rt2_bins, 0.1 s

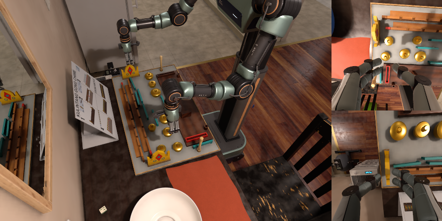R 576 -316 896, 0 0 -100, 0 100 0, 23, tips 0 -21 146, 12 19 147, -12 19 147. L 501 306 969, 0 0 -100, 0 -100 0, 23, tips 0 21 146, 12 -19 146, -12 -19 146. Base. Camera 702 856 1800, -19 -60 -77, -95 31 0

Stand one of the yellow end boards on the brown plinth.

0 129 129 124 129 128 127 207 128 128 128 128 128 128 128 128 128 128 128 128 128 128 128 209 128 128 128 128 128 128 128 128 128 128 128 128
